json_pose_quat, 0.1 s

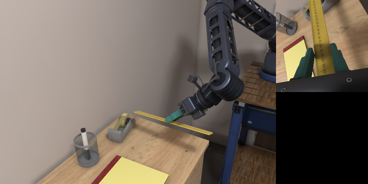R 403 774 962, 71 18 -68, -10 -93 -36, 33. Camera 98 1425 1451, 50 -73 -47, -84 -55 -4
{"arm": {"position": [0.403, 0.774, 0.962], "rotation": [0.149, -0.909, 0.118, -0.371], "gripper": 0.033}}

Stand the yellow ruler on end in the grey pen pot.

{"arm": {"position": [0.416, 0.786, 1.010], "rotation": [0.250, -0.883, 0.253, -0.306], "gripper": 0.000}}
